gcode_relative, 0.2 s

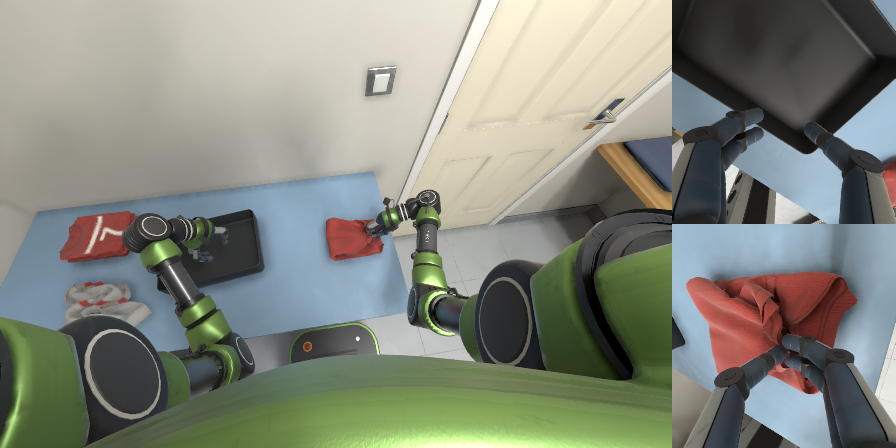R 479 -197 866, 0 49 -87, 0 -87 -49, 0, tips 0 -5 145, 12 7 146, -12 7 146. L 446 330 972, 0 -1 -100, 65 -76 1, 45, tips 0 31 146, 12 -30 147, -12 -30 147. Base. Head -8 62. Camera 97 -9 1703, 46 -7 -88, -14 -99 0

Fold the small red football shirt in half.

T1 G91 G1 X-0.3 Y-2.8 Z1.2 A-2.5 B0.0 C0.0 S26.7
T1 M100 (thumb) 0.0 -39.3 11.9
T1 M100 (index) 0.0 33.1 7.9
T1 M100 (middle) 0.0 32.1 7.9
T2 G91 G1 X0.0 Y0.0 Z0.0 A0.0 B0.0 C0.0 S44.9
